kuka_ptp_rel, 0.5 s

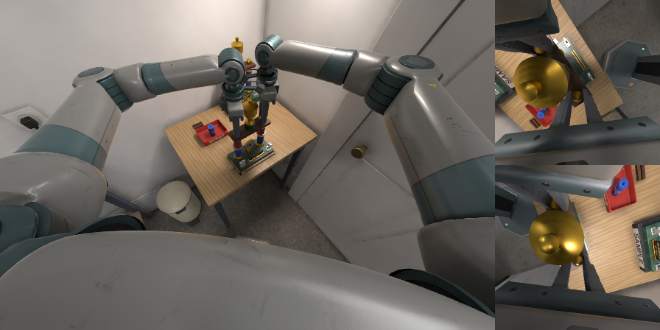R joints 87 7 -94 73 88 -85 -41, 666 41 218, 0 0 -100, 95 31 0, 26. L joints 76 33 -80 108 80 -96 1, 570 136 218, 0 0 -100, -95 -31 0, 26. Torso joints 820. Base. Camera 123 13 729, 50 9 -86, 17 -99 0

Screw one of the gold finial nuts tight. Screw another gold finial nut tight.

R: PTP_REL {A1 -0.10, A2 -0.01, A3 0.17, A4 0.02, A5 -0.15, A6 -0.14, A7 -10.48}
R: GRIP(41.0)
L: PTP_REL {A1 -0.53, A2 -0.01, A3 0.70, A4 0.15, A5 -0.29, A6 -0.49, A7 10.58}
L: GRIP(41.0)
